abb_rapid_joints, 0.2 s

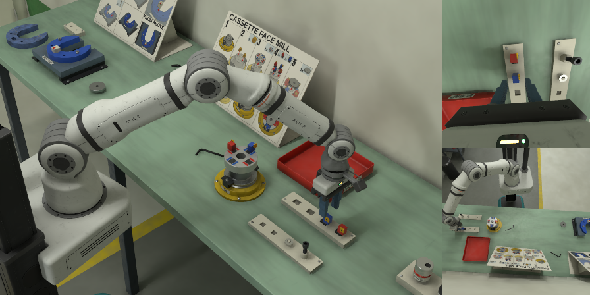R joints 50 54 73 -1 52 -130, 489 -511 76, 0 -2 -100, -99 17 -1, 38. Torso joints 539. Camera -615 -1025 1255, 60 48 -64, 63 -78 1
MoveAbsJ [49.8,54.2,72.9,-0.5,52.1,-129.8], vmax, fine, tool0;
g_MoveTo 37.8;
Set_torso [539.4];

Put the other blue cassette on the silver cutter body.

MoveAbsJ [49.8,54.5,73.2,-0.5,51.6,-129.8], vmax, fine, tool0;
